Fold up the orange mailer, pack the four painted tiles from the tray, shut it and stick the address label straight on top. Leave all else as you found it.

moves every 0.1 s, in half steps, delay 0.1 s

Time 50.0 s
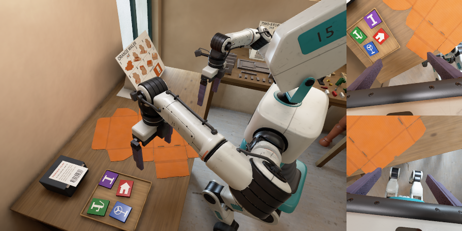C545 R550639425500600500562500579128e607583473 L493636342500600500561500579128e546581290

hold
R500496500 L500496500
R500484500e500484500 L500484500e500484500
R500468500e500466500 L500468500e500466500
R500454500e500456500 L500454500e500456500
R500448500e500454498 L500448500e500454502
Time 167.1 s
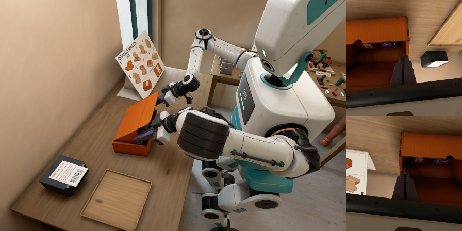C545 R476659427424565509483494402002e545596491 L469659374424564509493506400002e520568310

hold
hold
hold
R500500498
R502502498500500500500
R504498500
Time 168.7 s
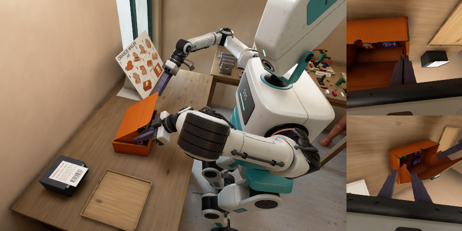C545 R488646436457573447478435428040e578600514 L470659374424564509494506400002e520568310

R500468504431494464500e492532496
R496468494431492464500
R494472482431494464500
R491478474433494464500
R493486470433494464500
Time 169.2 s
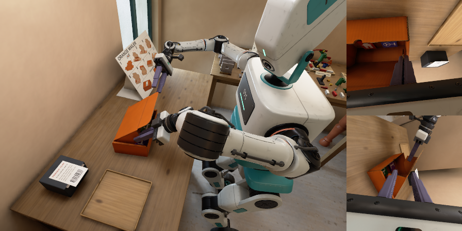C545 R487639436481534408453415478040e575610512 L470659374424564509494506400002e520568310

R493492464435496465500
R491496446457498477500
R490498430486498492460
R495498448498500500500
hold
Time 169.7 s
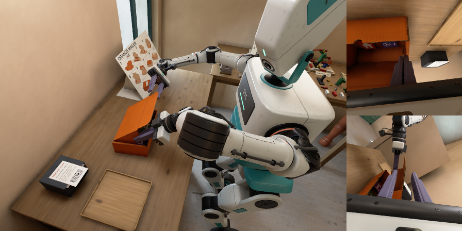C545 R485637421488500401436423508035e565624504 L470659374424564509494506400002e520568310

R500502500
hold
hold
L500500500500500500530
hold
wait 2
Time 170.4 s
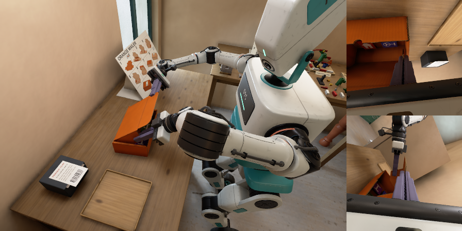C545 R485637421488500401436423508002e565624505 L470659374424564509494506400005e520568310

hold
hold
hold
hold
L532472493494506500500
L559444477486512502500e535444475
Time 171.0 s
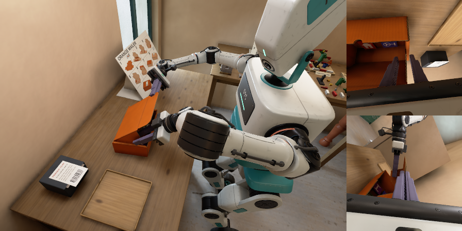C545 R485637421488500401436423508002e565624505 L472657374424565509492504400032e521566309

L542432429490508502500e556442423
L507442388494506498540e575460368
L484476410490528490540e575484370
L473508453480552482540e560494411
L467520475476558481540e541490455
